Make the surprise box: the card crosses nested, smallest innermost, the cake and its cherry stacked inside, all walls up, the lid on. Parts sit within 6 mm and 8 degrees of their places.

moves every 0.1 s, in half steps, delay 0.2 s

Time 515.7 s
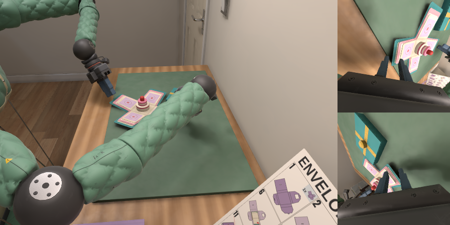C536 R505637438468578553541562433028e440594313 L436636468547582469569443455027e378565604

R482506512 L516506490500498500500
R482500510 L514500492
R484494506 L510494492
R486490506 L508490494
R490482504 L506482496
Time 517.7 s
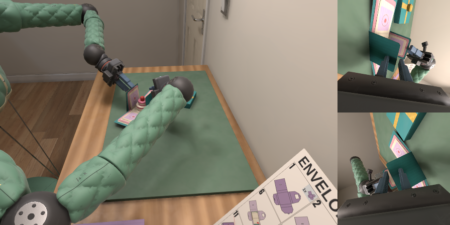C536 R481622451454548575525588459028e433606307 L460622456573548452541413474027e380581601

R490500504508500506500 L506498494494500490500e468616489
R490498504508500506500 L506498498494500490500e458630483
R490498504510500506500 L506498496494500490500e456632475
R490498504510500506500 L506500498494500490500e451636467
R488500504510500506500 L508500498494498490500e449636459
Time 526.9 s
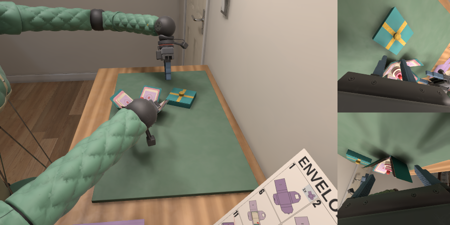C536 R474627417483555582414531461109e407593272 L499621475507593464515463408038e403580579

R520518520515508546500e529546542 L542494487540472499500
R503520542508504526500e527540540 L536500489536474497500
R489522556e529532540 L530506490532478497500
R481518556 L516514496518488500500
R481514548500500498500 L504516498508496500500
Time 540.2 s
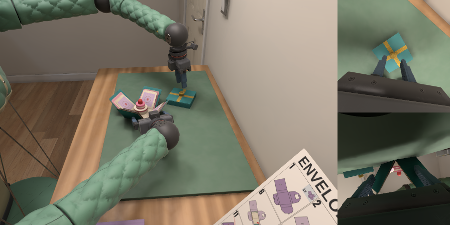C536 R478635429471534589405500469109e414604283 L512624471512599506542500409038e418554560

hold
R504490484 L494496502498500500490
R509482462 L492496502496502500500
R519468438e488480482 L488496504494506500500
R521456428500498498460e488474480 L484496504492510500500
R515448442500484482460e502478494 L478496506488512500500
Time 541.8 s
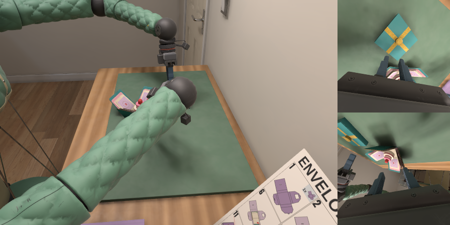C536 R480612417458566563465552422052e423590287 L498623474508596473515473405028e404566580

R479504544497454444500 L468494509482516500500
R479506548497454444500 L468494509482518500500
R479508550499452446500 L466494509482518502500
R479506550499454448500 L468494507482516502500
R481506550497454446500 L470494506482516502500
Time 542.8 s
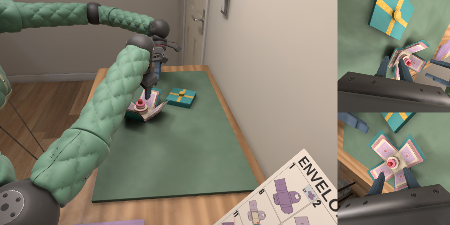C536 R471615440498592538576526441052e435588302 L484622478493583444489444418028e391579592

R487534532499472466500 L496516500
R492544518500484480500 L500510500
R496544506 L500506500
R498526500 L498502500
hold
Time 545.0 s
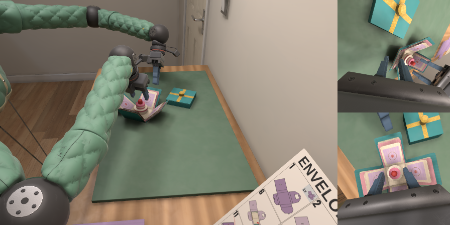C536 R469627449516591539593499464052e436593305 L483627478492582444488443419028e391582592

R498534500500500500500e498514504
R498524500
hold
R498502500
hold
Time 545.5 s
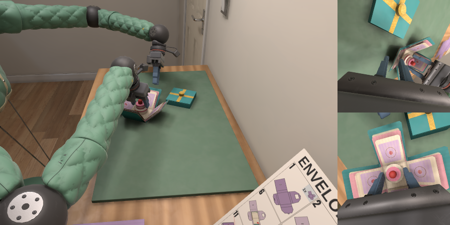C536 R469635448515591539593500463052e434596304 L483627478492582444488443419028e391582592

R498498502500500500481
hold
hold
hold
hold
hold
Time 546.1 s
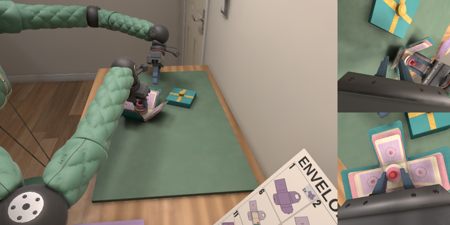C536 R469635449515591539593500463036e434597304 L483627478492582444488443419028e391582592

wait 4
R496494498
R496492494
R496492490
R496494488
R496498490
R498504494
hold
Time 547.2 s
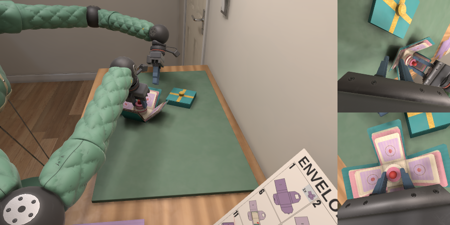C536 R468635447516591539593500463036e433596303 L483627478492582444488443419028e391582592

R500502500
hold
hold
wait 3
R498500500 L496508488498500502505e514506486
L496520476
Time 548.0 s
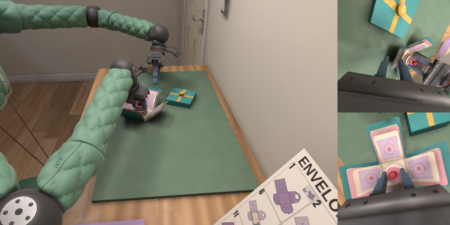C536 R469635446515591539593500463036e433597302 L483627478492582444488443419028e391582592

L496522472
R498500500 L494516478
L492506482
L492500482
L492492484
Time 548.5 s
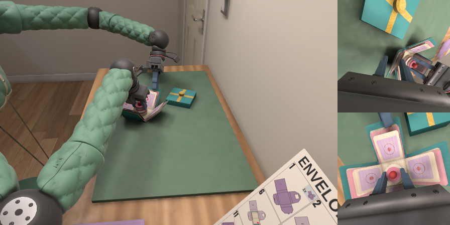C536 R469636446515591539593500463036e433597302 L482632473491582443488443419033e393584589

L490488482
L490478480
L488472474498500500500
L485466466492500502500
L481468460484500502500
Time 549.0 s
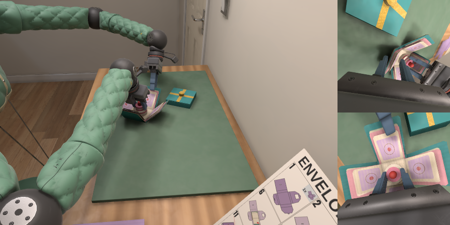C536 R469636446516591539593500463036e433597302 L480629468491582443488443419033e394583588

L479470458468500505500
L479474460454500507500
L479480460444500509500e474594494
L481486460442500507500e472604486
L481494462444498507500e470610480
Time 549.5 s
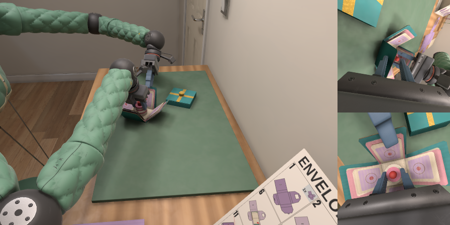C536 R468636446516591539593500463036e433597302 L476622457488561422492421440033e391595588

L483500466450498507500
L486504472462500505500
L490504478474500504500
L494502488488500502500
L496500498
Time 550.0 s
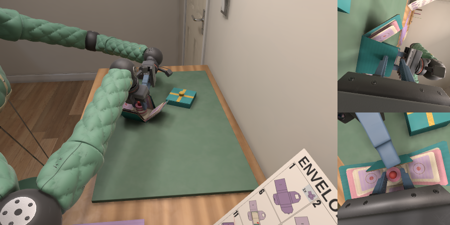C536 R468636446515591539593500463036e433597302 L472622449486527405496404473033e384616584

L500494508506500498500
L504492518516500498500
L510488530526500496500
L517492542534500495500
L521500552542500493500e526416516
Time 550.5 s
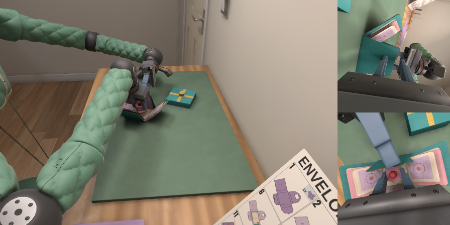C536 R469636446516591539593500463036e433597302 L473622451486532406496405468033e385614584

L521510556544500493500e526416512
L517516550540500493500
L513516542532500495500
L509500536518500498500
L507478536
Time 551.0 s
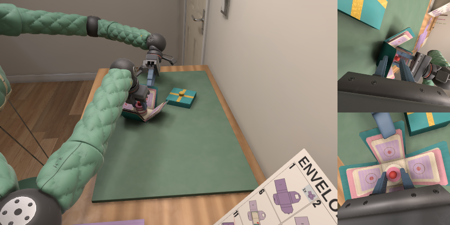C536 R469636446516591539593500463036e433596302 L478624463489563423491422438033e389595589

L503466536
L503466532
L500476522
hold
L498496500
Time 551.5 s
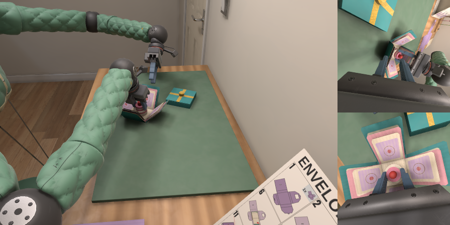C536 R469636446516591539593500463036e433596302 L480619472489566426491425434033e388589593

hold
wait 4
L498490504
R498498502500500500516 L500482508502500500505
L506474510504498500500
L512474510510494500500
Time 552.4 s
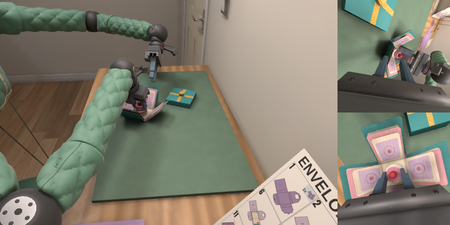C536 R469636446516591539593500463036e433596302 L480618473489566426491425434033e388588593

R496496500 L526484506520486500500
R496492500 L538496499530480498500e540448475
R498476498 L542506493534476499500
R500454498 L544506493536474499500
R500426498 L544506493536474499500
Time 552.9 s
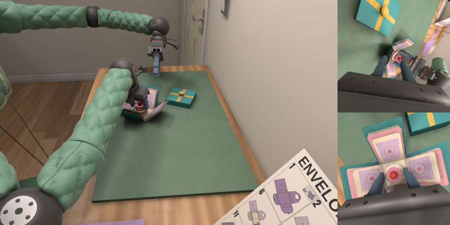C536 R468635446516591539593500463052e433596302 L485615474495575435497434425038e391580591

R500408494500502502540 L544506495538476497500
R504420480500514518540 L542506495536476497500
R509446466501528534540 L542504495536476499500
R515470454499540546540e496488488 L542504495536476499500
R519480446499544552534e492490484 L542504495536476497500
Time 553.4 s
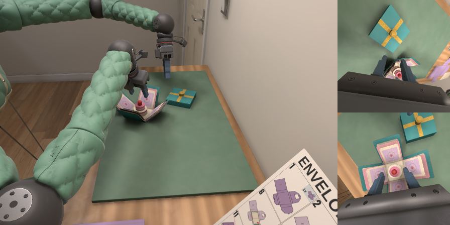C536 R469618443511592539590508457064e434589301 L498618472508593465517464408038e405563579

R519486442499546556500 L540504497536474497500
R519488444499546556500 L538502497534476499500
R519486444499548556500 L532508497530480500500
R519488446499546554500 L522516500522486498500
R519486446499546554500 L510520502512492498500
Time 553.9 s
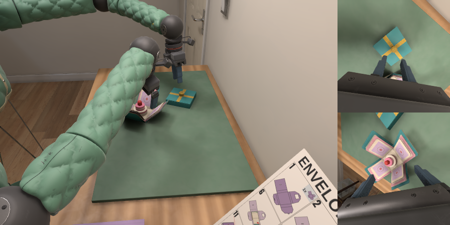C536 R474614430485591539559540430109e431587296 L508619471512599495536491407038e414554566

R519486450499546554500 L502516504504496500500
R521486450499548556500e486504484 L498510502
R521492452499546556500e486504484
R517500458499546556500
R513510466499546554500
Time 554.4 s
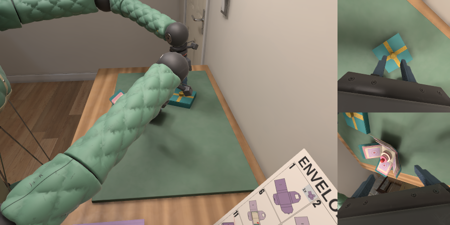C536 R481611415460576551495554416109e424587288 L512624471512599506542500409038e418553559

R512520476499546554500
R510528482499546554500
R506538490499546556500
R502546494499546556500
R500546502499546554500e478528488
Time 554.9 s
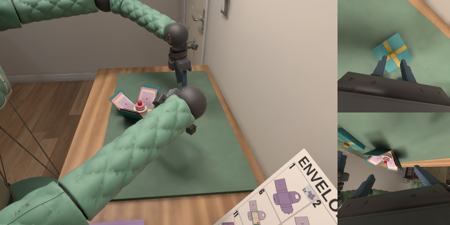C536 R484615408452556568444540427109e419591283 L512624471513599506542500409038e418553559

R498544508499546550500e478520486
R492542522501534538500
R485540534500520524500
R479536550500510512500
R475526556
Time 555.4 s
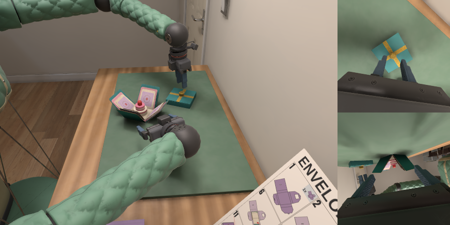C536 R484628409461535585410503458109e412597278 L512624471513599506542500409038e418553560

R475518554
R477512544
R486506524
R494502510
R498498502
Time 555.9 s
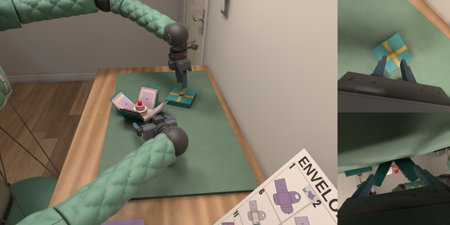C536 R479635422463534586408500460109e414602282 L512624471513599506542500409038e418553559

hold
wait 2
R498496502 L496496504
R496496504
hold
hold
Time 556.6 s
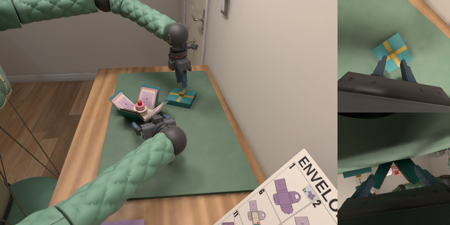C536 R479635422463534586408500460109e414602282 L512624471513599506542500409038e418553560

hold
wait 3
L498512502
L498530502
L498546502
L498550502e510532484
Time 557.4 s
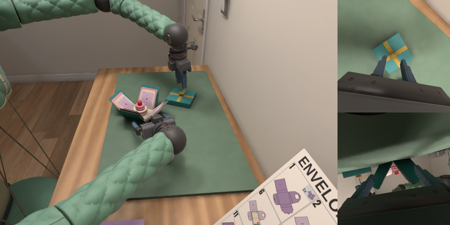C536 R479635422463534586408500460109e414602282 L512627471513599506542500409038e418555560

L496542502e510526484
R498496500 L496528502
L498510500
hold
L498496502
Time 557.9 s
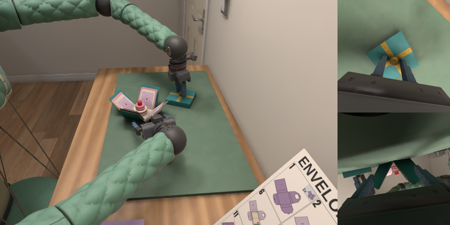C536 R479635422463534586408500460109e414602282 L512636471512599506542500409038e418558559

L498496502500500500480
hold
hold
hold
hold
hold
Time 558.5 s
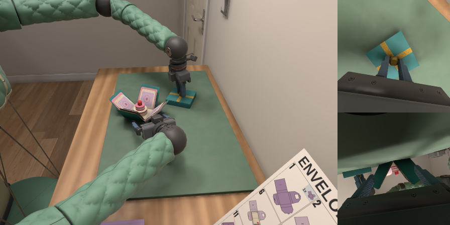C536 R479635422463534586408500460109e414602282 L512636471512599506542500409023e418559559

L498498502500500500494
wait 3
L496480502
L496458502
L496426502
L490408500498500498500
L466406501490502496500
L438424503482502492500
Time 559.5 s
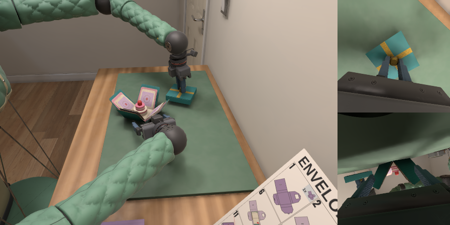C536 R479635422463534586408500460109e414602282 L512629471512599506542500409022e418555560

L412454505474500488500
L398478506470500486500
L390494506468502489500e431536589
L390498504468502489500e425536587
Re510502510 L390498502468502487500
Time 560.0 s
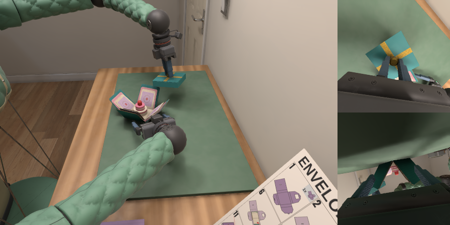C536 R479635422463534586408500460109e414602282 L493613472522597487540479411022e402553582

L390496502466502487500
L390492504466502487500
L398498506470500488500
L418498503476500490500
L446496501484502494500
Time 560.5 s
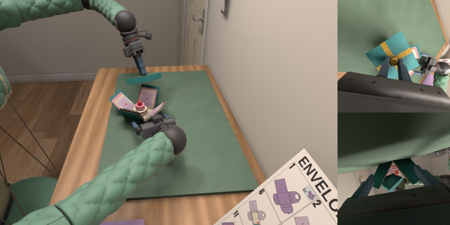C536 R479635422463534586408500460109e414601282 L468612472531587463535453419022e384560600

L472498500492502498500
hold
hold
hold
hold
